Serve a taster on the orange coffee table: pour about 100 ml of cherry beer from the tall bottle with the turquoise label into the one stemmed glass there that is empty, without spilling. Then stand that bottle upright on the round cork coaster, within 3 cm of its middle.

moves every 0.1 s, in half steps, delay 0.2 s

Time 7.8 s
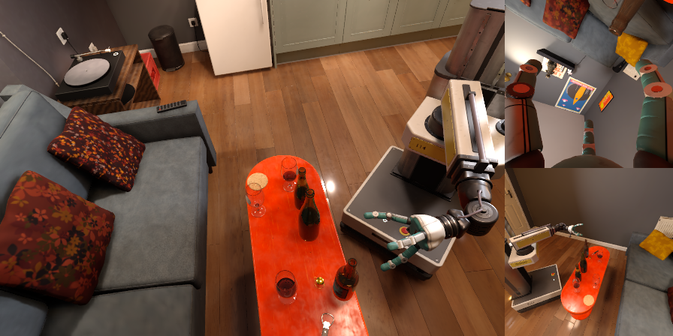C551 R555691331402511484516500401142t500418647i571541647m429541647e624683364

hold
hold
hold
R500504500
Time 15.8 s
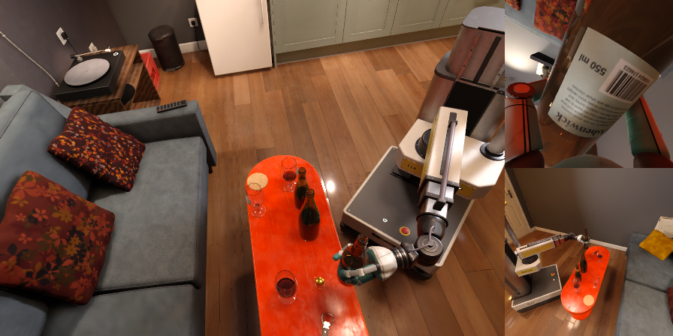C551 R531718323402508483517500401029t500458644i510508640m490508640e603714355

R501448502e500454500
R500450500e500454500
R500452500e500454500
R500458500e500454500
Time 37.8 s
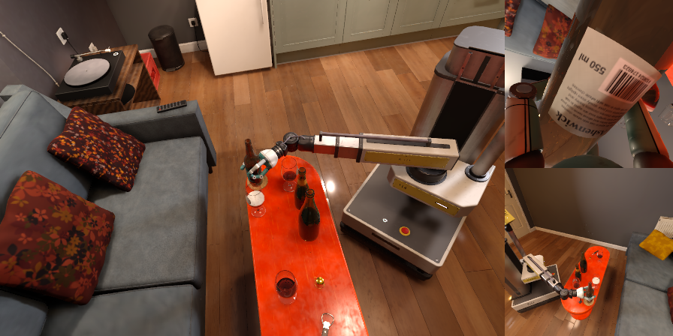C551 R457755448418510443557499418025t500460645i505509638m494510638e531749476

Rt500511498i496494496m505495496
R500504498t500499500i502500500m498500500
Rm497500500
Rt500501500i502499500
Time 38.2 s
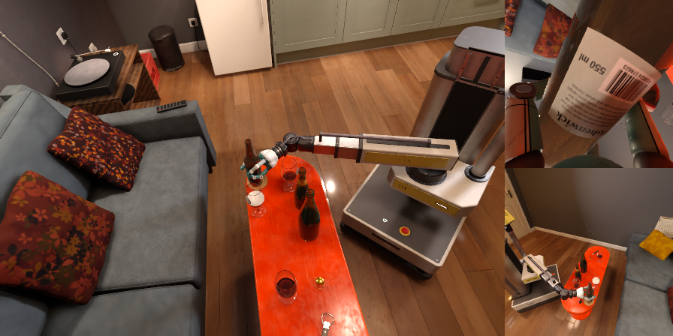C551 R457755448418509443557499418028t500458645i505510639m494511638e531749476

Rt500502500i502499500m498499500
Rt500500499i503500500m498500500
Rt500496500i512504503m489504503
Rt500490501i525509507m476509507
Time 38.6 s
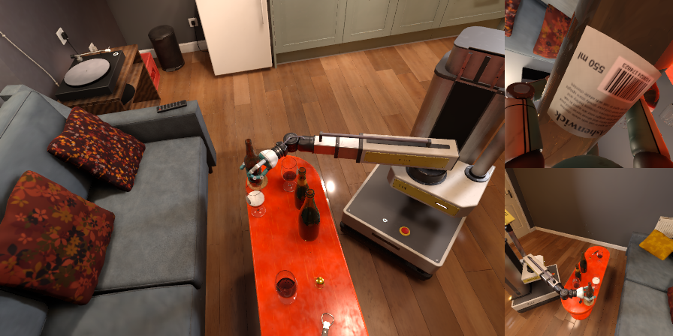C551 R457755447418510443557499418032t500455645i507511639m491512638e531749476

Rt500485502i534513507m465514508
R502500500t500485501i528512504m473511505
Rt500489500i519509501m482508501
R500500500t500491500i513507500m489506500
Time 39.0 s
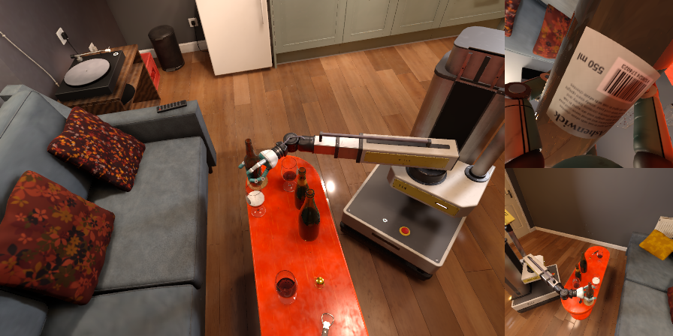C551 R457755447418510443557499418066t500446646i528518645m470519645e531749476

Rt500490500i511506500m490506500
Rt500490500i510506500m490506500
Rt500491501i510506500m490506500
Rt500491500i510506500m490506500
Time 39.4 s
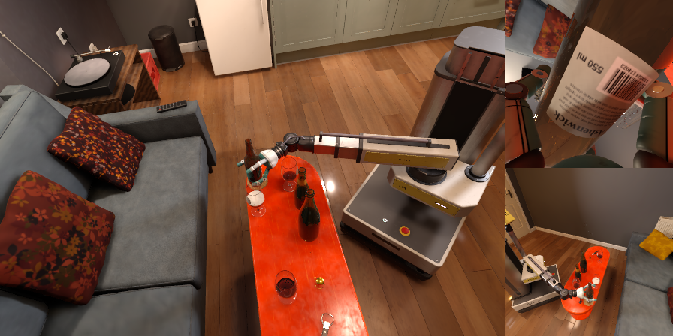C551 R457755447418510443557499418110t500430646i551530646m449530647e531749476

Rt500493500i510506500m490506500
hold
hold
hold
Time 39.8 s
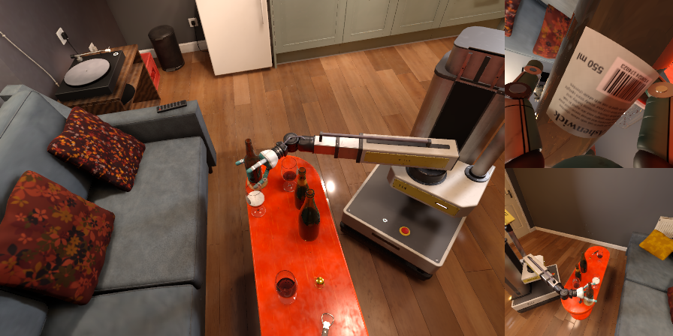C551 R457755447418510443557499418133t500420647i562536647m438536647e531749476

hold
hold
Rt500501500
Rt500502500
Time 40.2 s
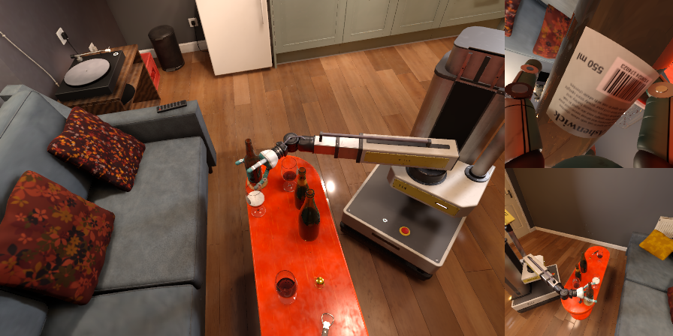C551 R457755447418510443557499418140t500418647i566538646m434538647e531749476

R502500500t500503500
Rt500503500
Rt500503500
Rt500503500
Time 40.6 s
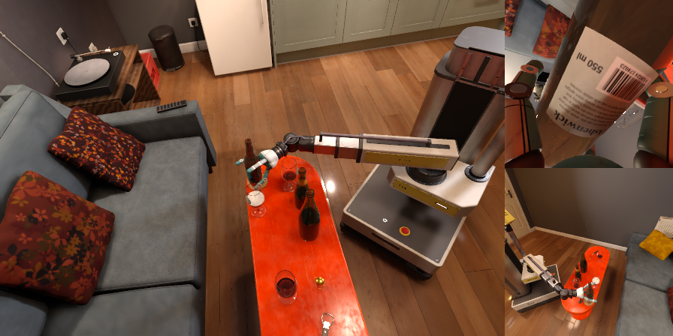C551 R457755447418510443557499418138t500421647i566538646m434538647e531749476

hold
hold
R501500502
hold
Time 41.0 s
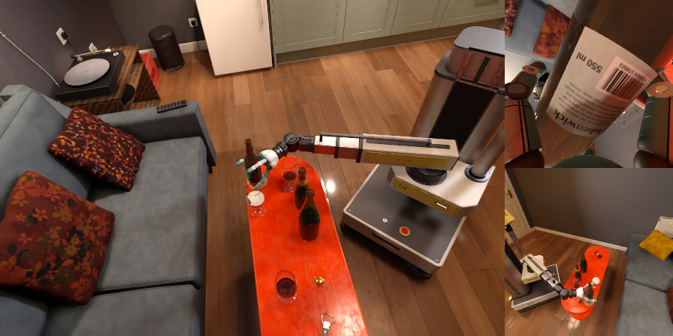C551 R457755447418510443557499418136t500424647i566538646m434538647e532749476

R505500503
R511500507
R525500516
R540500529
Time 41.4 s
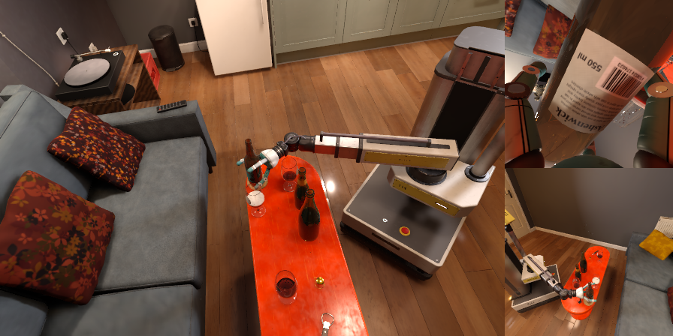C551 R458756448418510443557499418136t500424647i566538646m434538647e532749476

R556498539
R565500545
R567500545
R562500542
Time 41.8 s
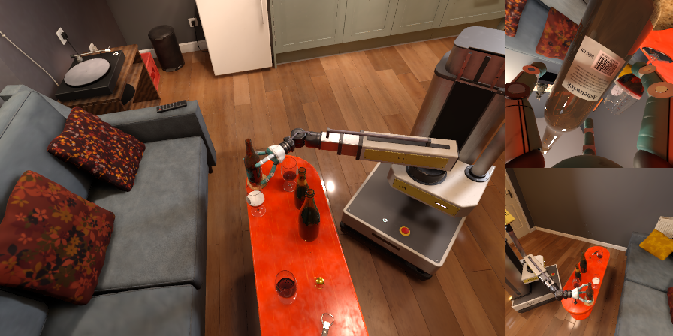C551 R468755455418510443557499418136t500424647i566538646m434538647e540749481

R546500532
R526500519
R510500509
hold
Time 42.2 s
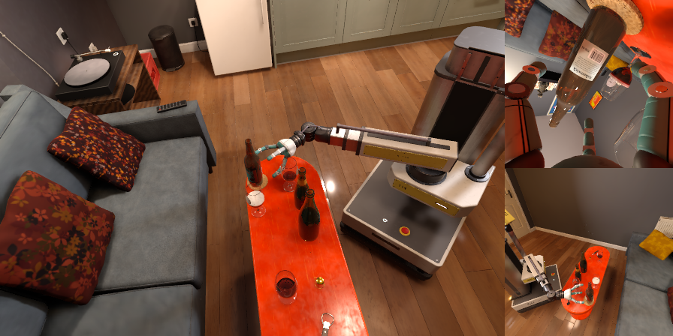C551 R479755462418510443557499418136t500424647i566538646m434538647e551749487

R500500500
hold
hold
hold
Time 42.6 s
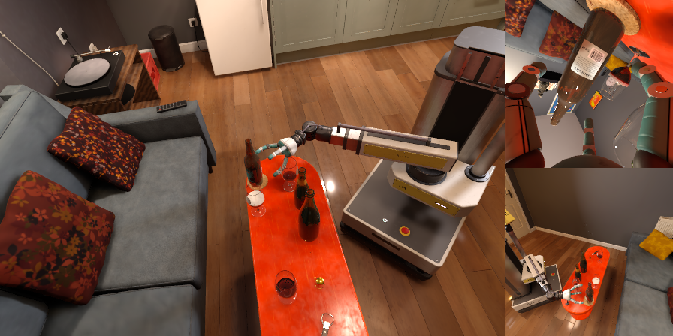C551 R480755463418510443557499418136t500424647i566538646m434538647e553749488

hold
hold
hold
hold
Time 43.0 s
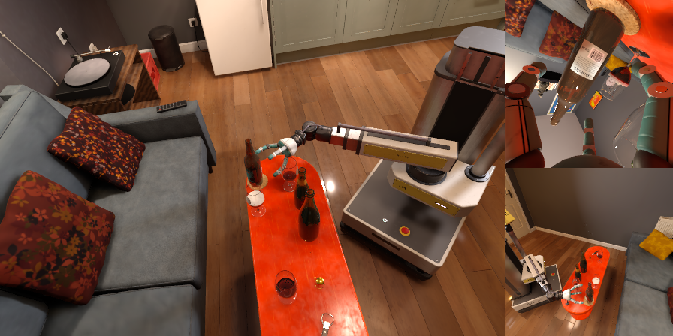C551 R480755463418510443557499418136t500424647i566538646m434538647e553749488

hold
hold
hold
hold
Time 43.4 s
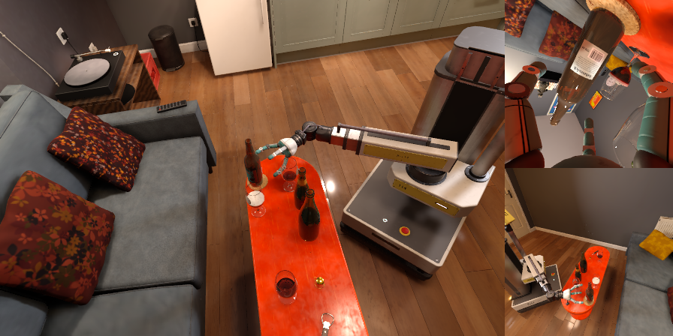C551 R480755463418510443557499418136t500424647i566538646m434538647e553749488

hold
hold
hold
hold
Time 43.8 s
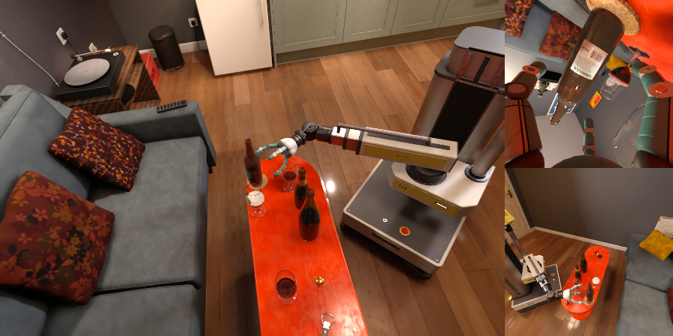C551 R480755463418510443557499418136t500424647i566538646m434538647e553749488

hold
hold
hold
hold
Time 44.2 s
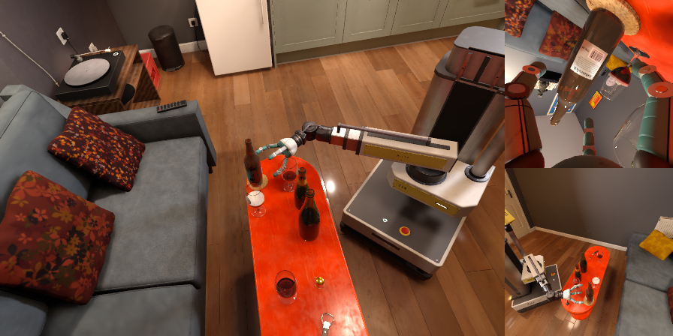C551 R480755463418510443557499418136t500424647i566538646m434538647e553749488

done
